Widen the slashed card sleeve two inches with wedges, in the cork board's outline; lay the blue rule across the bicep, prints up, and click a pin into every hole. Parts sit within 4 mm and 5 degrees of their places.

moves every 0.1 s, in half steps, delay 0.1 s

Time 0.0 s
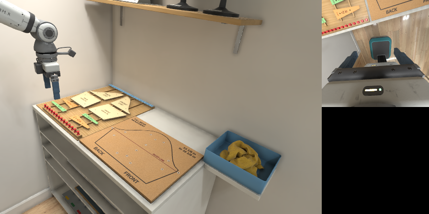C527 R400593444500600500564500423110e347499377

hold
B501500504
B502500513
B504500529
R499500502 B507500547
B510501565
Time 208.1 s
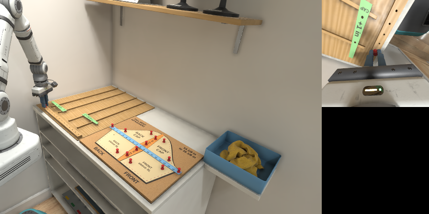C527 R343658529500600500481500402012e348520480

R548436477
R582458462
R604480454
R609494450
R608500449
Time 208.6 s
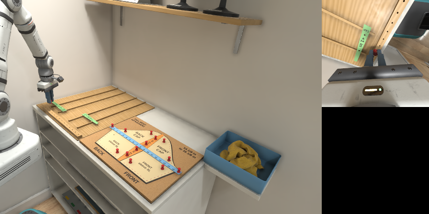C527 R357647523500600500481500402012e356512469

R608500449
R611500449
R611500449
R611500449
R609500450
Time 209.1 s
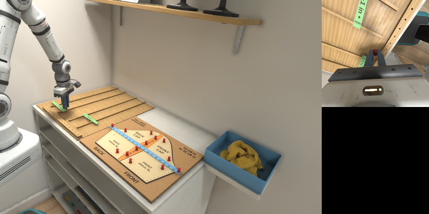C527 R384647510499600500481500402012e368510462

R609500447
R609502447
R611500449
R611500449
R611500449
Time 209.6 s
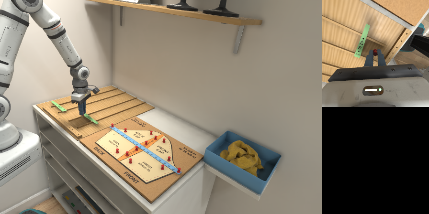C527 R411647498500600500481500402012e381510456

R611502449
R612500450
R612502450
R607506451
R600512455
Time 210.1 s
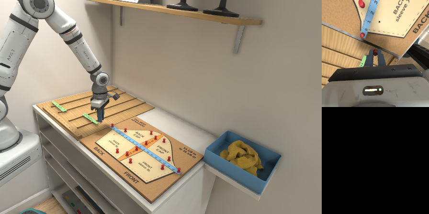C527 R438646485500600500481500402012e395513451

R573526466
R545538479
R518530493
R506512498
R500500500
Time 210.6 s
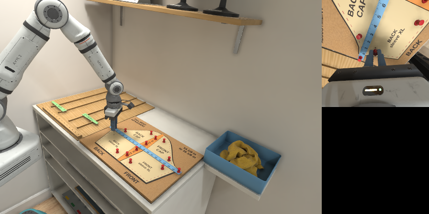C527 R454653478500600500481500402012e407519449

hold
hold
R500510500
R499522498
R499528498
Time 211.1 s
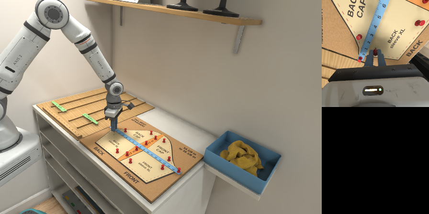C527 R455653478500600500481500402012e407520450

R500528500
R500528500
R500530500
R500526500
hold
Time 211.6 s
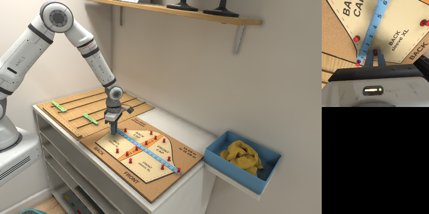C527 R455659478501600500481500402012e410523451

hold
R498508501
R498500501498500501512
R498498501
hold
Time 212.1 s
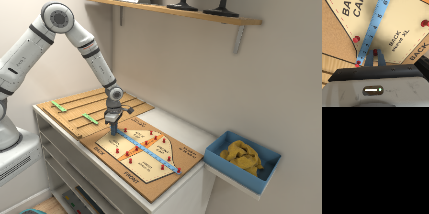C527 R455659478500600500481500402016e410523451

R500498500
R502494499
R502468499
R506436495500500500540
R516412482502500499540
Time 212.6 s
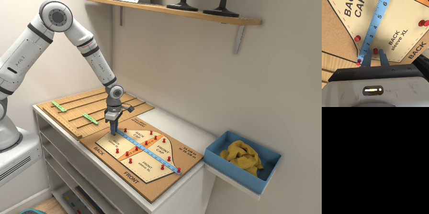C527 R455655478500600499481499402028e409522451

R531404465500500500540
R545406451500500500539
R554412443
R558418438
R558418435
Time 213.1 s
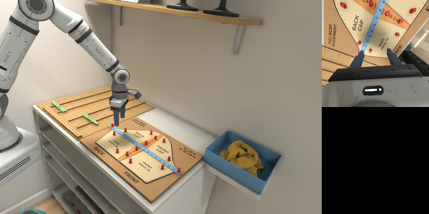C527 R464632467500600500481500402073e400513440

R556418436
R556422439
R548434448
R537450460
R519472479
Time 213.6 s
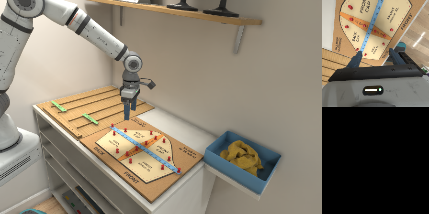C527 R478613453500600500481500402080e399510431

hold
R502500499
hold
hold
hold
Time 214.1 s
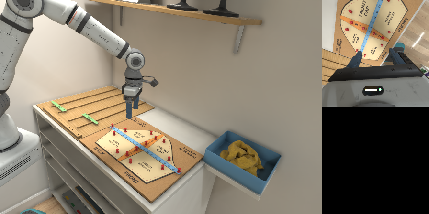C527 R479611451500600500481500402080e399510430

hold
hold
hold
hold
hold
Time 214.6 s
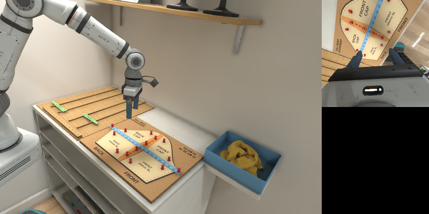C527 R479611451500600500481500402080e399510430

hold
hold
hold
hold
hold
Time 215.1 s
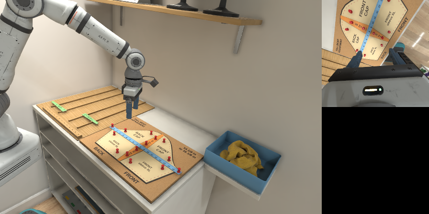C527 R479611451500600500481500402080e399510430

done
